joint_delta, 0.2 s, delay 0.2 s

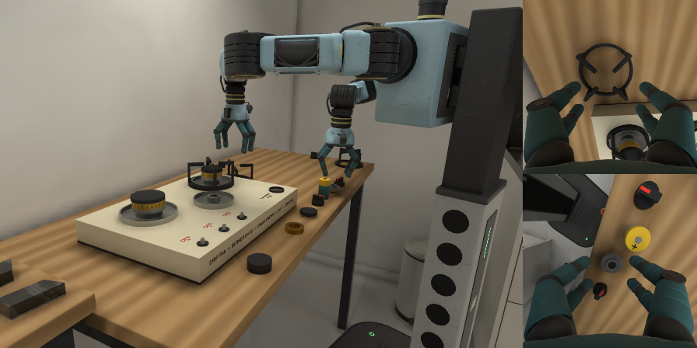R joints 71 7 -98 117 68 -90 73, 246 50 74, 0 0 -100, 79 62 0, 51, tips 18 -33 131, 19 34 131, -19 34 131, -19 -33 131. L joints 88 43 -96 87 88 -83 57, 526 210 124, 0 1 -100, -98 -20 0, 78, tips 19 47 131, 19 -47 131, -19 -47 131, -19 47 131. Torso joints 711. Base. Camera -300 988 361, 65 -71 -28, -73 -68 3

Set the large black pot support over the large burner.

R500501500501500501500501t500500500i500500500m500500500r500500500 L490489498490492513504501t500500500i500500500m500500500r500501500 B500500500
